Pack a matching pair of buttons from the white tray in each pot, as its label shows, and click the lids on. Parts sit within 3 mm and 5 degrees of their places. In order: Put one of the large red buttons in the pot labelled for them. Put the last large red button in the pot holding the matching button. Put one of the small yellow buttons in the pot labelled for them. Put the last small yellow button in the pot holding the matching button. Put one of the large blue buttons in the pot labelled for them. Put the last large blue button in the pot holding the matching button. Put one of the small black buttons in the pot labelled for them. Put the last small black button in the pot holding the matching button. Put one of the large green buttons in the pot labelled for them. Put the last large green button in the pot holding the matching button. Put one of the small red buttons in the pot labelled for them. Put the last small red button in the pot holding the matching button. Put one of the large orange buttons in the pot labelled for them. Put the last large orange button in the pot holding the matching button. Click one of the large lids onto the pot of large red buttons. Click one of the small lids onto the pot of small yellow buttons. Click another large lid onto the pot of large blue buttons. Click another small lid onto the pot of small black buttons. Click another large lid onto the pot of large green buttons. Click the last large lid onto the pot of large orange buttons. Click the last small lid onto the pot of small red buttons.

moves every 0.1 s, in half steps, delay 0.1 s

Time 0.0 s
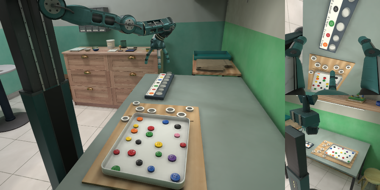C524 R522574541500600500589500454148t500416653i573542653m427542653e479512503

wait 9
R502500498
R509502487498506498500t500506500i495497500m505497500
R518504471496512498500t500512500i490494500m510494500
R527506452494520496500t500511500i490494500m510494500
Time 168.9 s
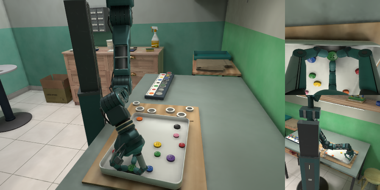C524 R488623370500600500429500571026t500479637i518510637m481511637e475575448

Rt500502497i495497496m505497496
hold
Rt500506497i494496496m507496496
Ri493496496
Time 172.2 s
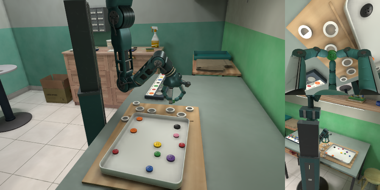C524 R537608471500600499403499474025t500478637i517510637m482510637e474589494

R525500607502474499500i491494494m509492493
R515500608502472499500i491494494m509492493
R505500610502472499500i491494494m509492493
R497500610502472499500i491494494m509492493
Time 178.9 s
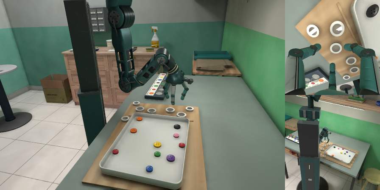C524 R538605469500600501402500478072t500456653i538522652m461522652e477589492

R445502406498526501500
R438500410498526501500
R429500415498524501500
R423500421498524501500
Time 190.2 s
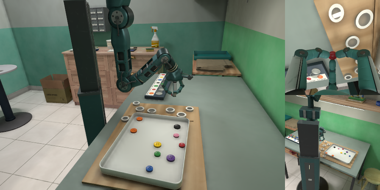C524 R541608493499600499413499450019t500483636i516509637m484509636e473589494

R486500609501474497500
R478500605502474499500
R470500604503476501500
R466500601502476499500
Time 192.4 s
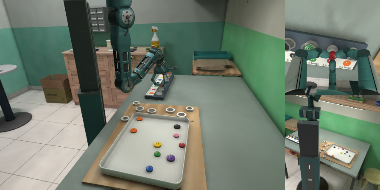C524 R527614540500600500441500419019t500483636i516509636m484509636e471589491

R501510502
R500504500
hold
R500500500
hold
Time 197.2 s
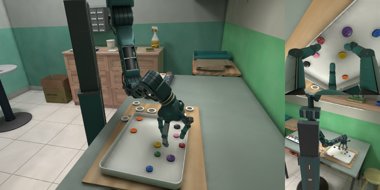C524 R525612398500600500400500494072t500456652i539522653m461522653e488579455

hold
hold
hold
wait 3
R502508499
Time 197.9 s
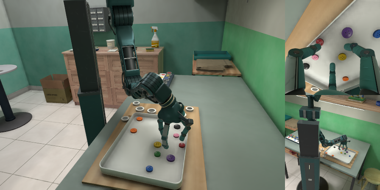C524 R525613398500600500400500494072t500456652i539522653m461522653e487579456

R502514499
R501518502
R501520502
R501518502
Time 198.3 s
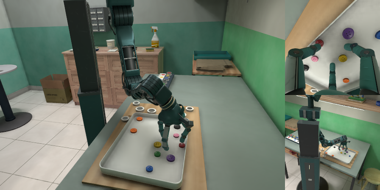C524 R525616398500600500400500494072t500456652i539522653m461522653e487579456

R500512500
hold
R498504501
R493504504
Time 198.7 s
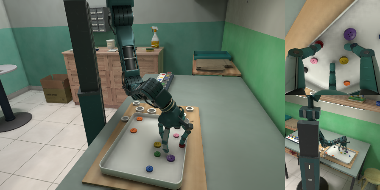C524 R525618398500600500400500494072t500456652i539522653m461522653e487580457

R483504507t500500501
R476504512t500500501
R473504515
R472504517
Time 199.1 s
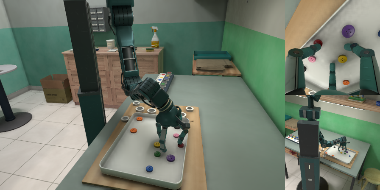C524 R522618399501600499400501494073t500455652i539522653m461522653e486581459

R471504515
R476504512
R482504510
R489500505
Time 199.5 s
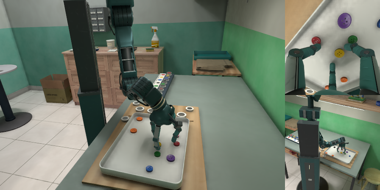C524 R516618402501600499400501494073t500455653i539522653m461522653e483582462

R495498504
hold
R500498500
hold
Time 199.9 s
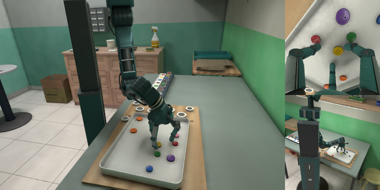C524 R515618403500600500400500494072t500456653i539522653m461522653e483583462

hold
R500494500t500503496i497498496m503498496
R504490501t500507490i493496489m507496489
R515488500500492500500t500511486i490494484m510494484
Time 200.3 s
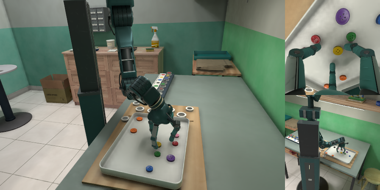C524 R515617403500600500400500494071t500456652i538522652m462522652e483582462

R527488500500482500500t500511488i491495488m509495488
R537492499502474499500t500510493i491495494m509495494
R544498499502470499500i491495498m509495498
R539500498500472500500t500503499i495497499m505497499
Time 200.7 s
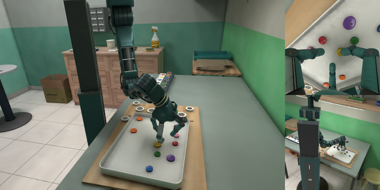C524 R520615403500600500402500483044t500470638i526515637m474515637e485581459

R529502499499476498500t500502499i495497499m505497499
R519502500499484498500t500505499
R511502501500492500500t500504499i499500499m501500499
R504500501500496500500t500505498i498499498m502499498
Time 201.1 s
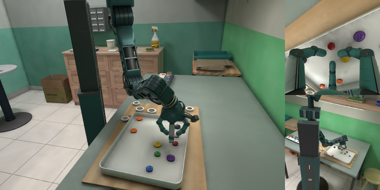C524 R527615403500600500406500466030t500474636i520511636m480511636e489579456

Rt500502500i500500501m500500501
Rt500501500i497498500m503498500
Rt500500501i500500501m500500501
Rt500500501
hold
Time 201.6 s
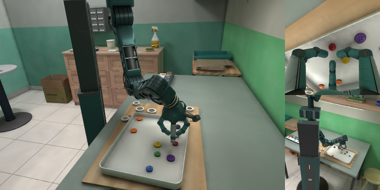C524 R528615403500600500407500464026t500478636i518511636m482511636e489578455

hold
R503508497500494500500
R507516496500486500500
R508526493500482500500
R508532493500482500500
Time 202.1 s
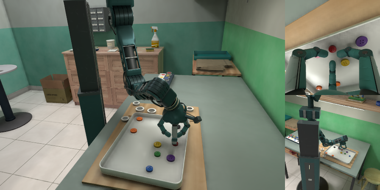C524 R529619402500600500410500456026t500478637i518511636m482511636e490577454

R507528496500486500500
R502518499500492500500
R500508500
hold
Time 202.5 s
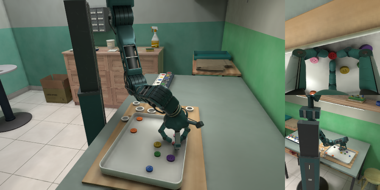C524 R530623401500600500413500450026t500478637i518511636m482511636e491577453

hold
Rt500503500i498499501m502499501
Rt500505500i496498501m504498501
Rt500505500i496498500m504498500
Rt500504500i495497500m505497500
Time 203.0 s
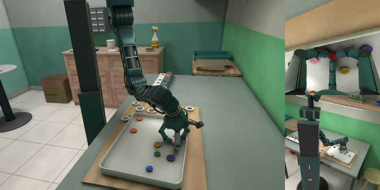C524 R530623401500600500413500450021t500482637i517510637m484509637e491577453

Rt500500499i498499499m501499499
Rt500501498i495497497m504497497
Rt500502498i495497496m505497496
Rt500503498
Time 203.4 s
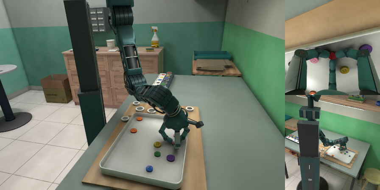C524 R530623401500600500413500450019t500482636i515509637m485509637e491577453

Rt500504498i495497497
Rt500505497i494497496m506497496
Ri494496496m506496496
Ri493496495m507496495
R500500500t500506496i492495495m508495495
R500496500i492495494m508495494
R500486500i493496495m507495495
R501472502t500505497i495496496m506496496
R500450506500506500500m505496496
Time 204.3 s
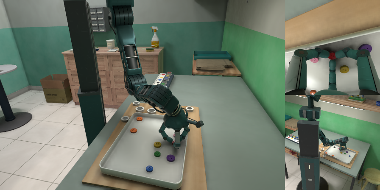C524 R530622401500600500413500450019t500482636i515509636m485509636e491577453

R502436518500514500500m505496496
R508444552500518500500m505496496
R511464589500518500500i494496496m506495496
R513484607500514500500t500506496i493495495m507495495
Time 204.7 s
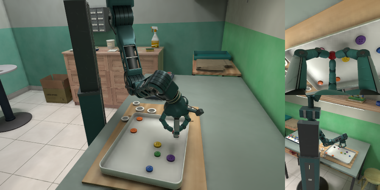C524 R530610407500600500409500458019t500482636i515509636m485509636e491578455

R514496613t500507496i492495495m508494495
R514500613i492495495
R513502609502498499500i492495495
R515502608502492499500i492494494m508494494
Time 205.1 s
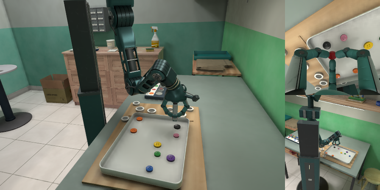C524 R533608431500600499407500463019t500482637i515509637m485509637e488585472

R516500610503488501500
R514500611501486502500
R514500611502486499500i492494494m508494494
R514500611502486499500i492494494m508494494
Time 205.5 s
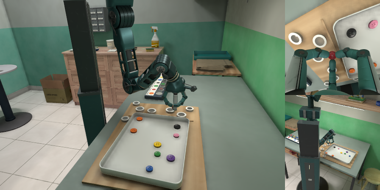C524 R536608455499600499410499456019t500482637i515509637m485509637e483588486

R513500609502484499500i493494494m508494494
R515500608502482499500i493494495m508494494
R514500611502480499500i493494495m508494494
R510502612502480499500t500507495i493494495m508494494
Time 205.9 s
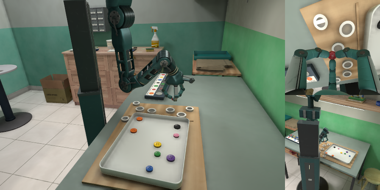C524 R539608479499600499416499446019t500482637i515509637m485509637e477589493

R503502610502482499500i493494495m508494494
R495500611502482499500i493494495m508494494
R486500609502482499500i493494495m508494494
R475500606502482499500i493494495m508493494
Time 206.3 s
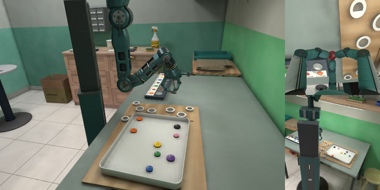C524 R540608503499600499425499434019t500482637i515509637m485509637e473589494

R466500605502482499500i493494495m507493494
R463500602502482499500i493494495m507493494
R464502593502482499500i493494495m507493494
R469504577502486499500i493494495m507493494
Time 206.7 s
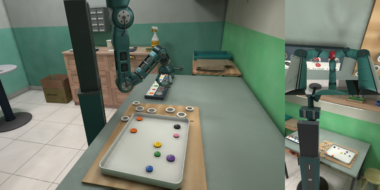C524 R533608526500600499434499425019t500482636i515509637m485509637e472589493

R477506562503490501500i493494495m507493494
R485510540503492501500i493494495m507493494
R492512521t500505497i496496497m505495496
Rt500505496i496496497m505495496
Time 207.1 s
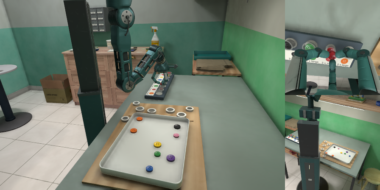C524 R528610539500600500441500419019t500482636i515509637m485509637e473589493

R498502501500500500500i496496497m505495496
R500500500i496496497m505495496
Ri496496497m505495496
Ri496496497m505495496
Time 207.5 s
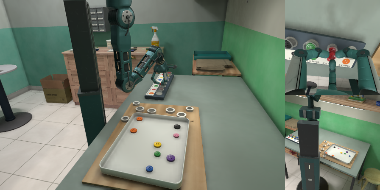C524 R527610540500600500441500419019t500482636i515509637m485509637e473589493

Ri496495497m505495496
Ri496495497m505495496
Ri496495497m505495496
Ri496495497m504495496
Ri496495497m504495496
Ri496495497m504495496
R500506500i496495497m504495496
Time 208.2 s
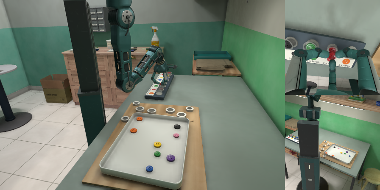C524 R527610540500600500441500419019t500482636i515509637m485509637e473589493

R498514501i496495497m504494496
R498518501i496495497m504494496
R500520500i496495497m504494496
R500516500i496495497m504494496
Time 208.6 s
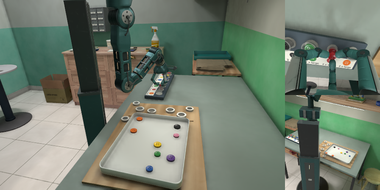C524 R527613540500600500441500419019t500482636i515509637m485509636e472589492

R500510500i497495497m504494496
Ri497495497m504494496
Ri497495497m504494496
R500500500i497495497m504494496
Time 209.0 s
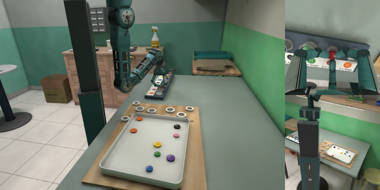C524 R527615540500600500441500419019t500482636i515509637m485509636e471589491

Ri497495497m504494496
Rt500504497i497496498m503496497
Rt500501499i499499499m501499499
Rt500499500i501500500m499500500
Rt500498500i501501500m499501500
Rt500497500i502501500m498501500
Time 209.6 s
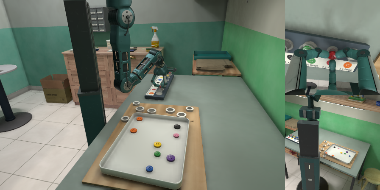C524 R527615540500600500441500419019t500481636i515509637m485509636e470589491

Rt500494500i506503500m494503500
Ri506503500
hold
hold
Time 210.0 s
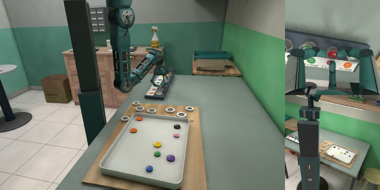C524 R527615540500600500441500419031t500476636i520512637m480512636e470589491

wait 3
R500498500
R500496500
R500490500500492500500
R500486500500484500500
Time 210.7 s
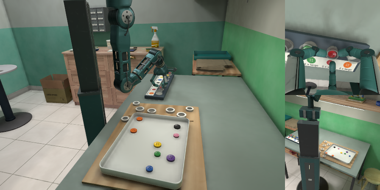C524 R527615540500600500442500419033t500475636i522513637m479512636e471589491

R500482500500476500500
R500480500500470500500
R500480500500468500500
R500482500500468500500
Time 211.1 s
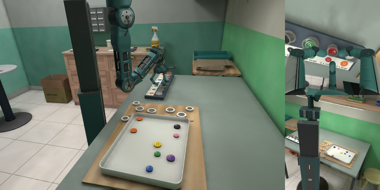C524 R527611541500600500456500410033t500475636i522513637m479512636e473589493

R500484500500472500500
R502488499501478502500
R500492500501484502500
R500496500
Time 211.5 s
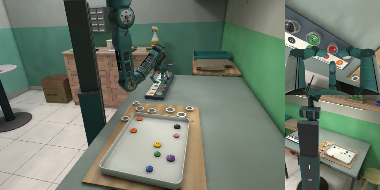C524 R527608540500600500476500403033t500475636i522513637m479512636e477589495

R500498500500498500500
hold
hold
hold
B500500497
